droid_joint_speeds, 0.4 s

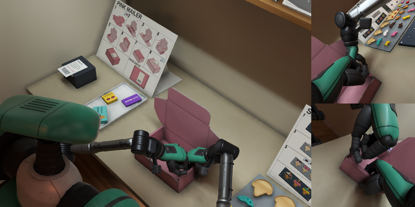R joints 63 36 -54 80 91 -78 -62, 538 -115 32, -1 0 -100, -6 100 0, 10, tips 15 36 123, 20 62 125, 4 61 125, -12 59 121, -27 60 109. L joints 47 12 -55 112 16 -82 34, 476 -98 88, 11 -8 -99, -85 51 -14, 0, tips 35 -64 103, 21 -42 64, 5 -40 64, -10 -37 58, -22 -38 54. Torso joints 196. Base. Camera -252 -645 1250, 55 49 -68, 67 -74 0

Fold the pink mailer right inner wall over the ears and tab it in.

[0.00, 0.00, 0.00, 0.00, 0.00, 0.00, 0.00, 1.00, -0.003, -0.004, 0.003, 0.000, 0.000, 0.000, 0.000, 0.000, 0.000, 0.000, 0.000, 0.000, 0.000, 0.000, 0.000, -0.02, 0.02, -0.01, -0.03, 0.00, 0.07, -0.02, 1.00, 0.000, 0.000, 0.000, 0.000, 0.000, 0.000, 0.000, 0.000, 0.000, 0.000, 0.000, 0.000, 0.000, 0.000, 0.000, 0.000, 0.000, 0.000, 0.000]
